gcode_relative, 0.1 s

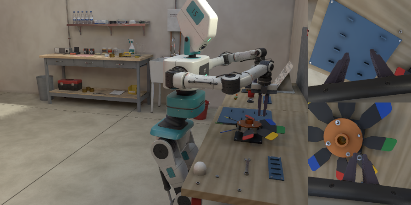R 483 -31 155, 0 0 -100, 99 10 0, 14. L 409 400 184, 0 0 -100, 68 -74 0, 58. Base. Camera 615 -1723 651, -40 88 -26, 91 42 -1

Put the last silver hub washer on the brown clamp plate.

T1 G91 G1 X-4.2 Y15.0 Z-3.7 A0.0 B0.0 C0.0 S0.0
